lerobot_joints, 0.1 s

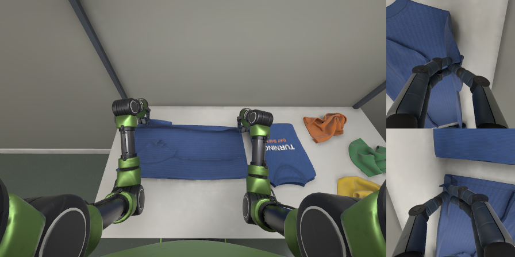R joints 9 7 103 16 -66 157, 589 -266 871, 12 0 -99, -97 -23 -12, 0, tips 0 -11 146, 12 4 146, -12 5 147. L joints 6 11 108 14 -74 160, 601 249 930, 12 1 -99, 96 -25 12, 0, tips 0 6 146, 12 -6 147, -12 -5 147. Torso joints 630. Base. Head 0 57. Camera 104 0 1622, 54 0 -84, 0 -100 0
{"right_j1.pos": 8.5, "right_j2.pos": 6.6, "right_j3.pos": 103.4, "right_j4.pos": 16.0, "right_j5.pos": -65.7, "right_j6.pos": 157.2, "right_grip.pos": 0, "right_thumb_x.pos": 0.0, "right_thumb_y.pos": -11.3, "right_thumb_z.pos": 146.3, "right_index_x.pos": 11.5, "right_index_y.pos": 3.9, "right_index_z.pos": 146.1, "right_middle_x.pos": -11.5, "right_middle_y.pos": 5.4, "right_middle_z.pos": 146.6, "left_j1.pos": 6.0, "left_j2.pos": 10.7, "left_j3.pos": 108.3, "left_j4.pos": 14.1, "left_j5.pos": -74.1, "left_j6.pos": 160.2, "left_grip.pos": 0, "left_thumb_x.pos": 0.0, "left_thumb_y.pos": 6.3, "left_thumb_z.pos": 145.8, "left_index_x.pos": 11.5, "left_index_y.pos": -5.9, "left_index_z.pos": 146.9, "left_middle_x.pos": -11.5, "left_middle_y.pos": -4.6, "left_middle_z.pos": 146.7, "t1.pos": 630.3, "forward.pos": 0.0, "left.pos": 0.0, "turn_left.pos": 0.0, "pan.pos": 0.0, "tilt.pos": 57.3}

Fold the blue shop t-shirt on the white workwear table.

{"right_j1.pos": 9.2, "right_j2.pos": 1.7, "right_j3.pos": 107.8, "right_j4.pos": 17.8, "right_j5.pos": -61.1, "right_j6.pos": 155.1, "right_grip.pos": 0, "right_thumb_x.pos": 0.0, "right_thumb_y.pos": 20.1, "right_thumb_z.pos": 126.8, "right_index_x.pos": 11.5, "right_index_y.pos": -17.6, "right_index_z.pos": 133.8, "right_middle_x.pos": -11.5, "right_middle_y.pos": -17.6, "right_middle_z.pos": 133.9, "left_j1.pos": 6.9, "left_j2.pos": 3.5, "left_j3.pos": 115.8, "left_j4.pos": 15.8, "left_j5.pos": -70.4, "left_j6.pos": 158.1, "left_grip.pos": 0, "left_thumb_x.pos": 0.0, "left_thumb_y.pos": -23.7, "left_thumb_z.pos": 126.1, "left_index_x.pos": 11.5, "left_index_y.pos": 18.7, "left_index_z.pos": 133.4, "left_middle_x.pos": -11.5, "left_middle_y.pos": 17.8, "left_middle_z.pos": 133.6, "t1.pos": 630.3, "forward.pos": 0.1, "left.pos": 0.0, "turn_left.pos": 0.0, "pan.pos": 0.0, "tilt.pos": 57.3}
